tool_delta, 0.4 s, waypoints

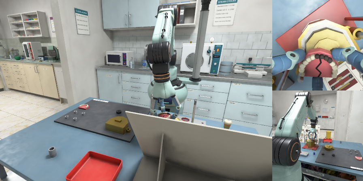R 119 281 505, 14 99 -1, 3 -1 -100, 45, tips 0 -29 147, 27 16 146, -27 15 146. Base. Camera 1262, 0 32 95, 100 0 0

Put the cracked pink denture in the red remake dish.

R501500494500500500485t500508497i490494497m509495497 B500500500
